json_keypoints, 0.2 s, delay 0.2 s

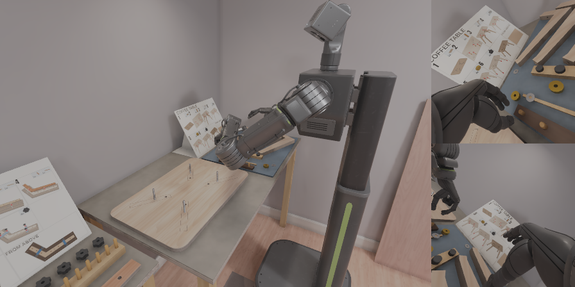R 419 -283 188, 49 15 -86, 82 25 52, 81, tips 13 -10 103, 18 89 104, 3 90 105, -11 90 102, -24 88 86. L 499 -29 94, 0 -1 -100, -88 47 0, 18, tips 13 -24 105, 20 -54 105, 5 -55 105, -8 -34 55, -17 -33 50. Base. Camera -43 958 605, 47 -79 -39, -86 -51 -1
{"right": {"points": [359.3, -300.9, 290.9, 377.4, -295.0, 162.2, 459.8, -270.1, 214.2], "thumb": [12.5, -10.4, 103.3], "index": [17.7, 89.0, 104.3], "middle": [3.3, 89.7, 105.3], "ring": [-10.5, 90.0, 102.2], "little": [-23.7, 87.9, 85.7]}, "left": {"points": [499.1, -27.6, 213.7, 482.1, -19.8, 93.7, 515.2, -37.4, 93.8], "thumb": [13.0, -24.3, 104.7], "index": [20.1, -54.3, 105.1], "middle": [5.4, -54.6, 105.0], "ring": [-8.2, -33.7, 55.4], "little": [-17.5, -33.2, 49.8]}, "base": [0.0, 0.0, 0.000]}

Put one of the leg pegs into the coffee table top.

{"right": {"points": [359.4, -300.2, 291.1, 377.8, -294.1, 162.5, 460.1, -269.2, 214.8], "index": [17.8, 89.0, 104.3], "middle": [3.3, 89.6, 105.3], "ring": [-10.6, 89.9, 102.2]}, "left": {"points": [502.8, -45.4, 184.6, 486.3, -36.6, 64.7, 519.0, -54.5, 64.6], "thumb": [13.1, -24.1, 104.7], "middle": [5.4, -54.4, 105.8], "ring": [-8.3, -33.9, 56.1], "little": [-17.2, -33.3, 49.9]}}
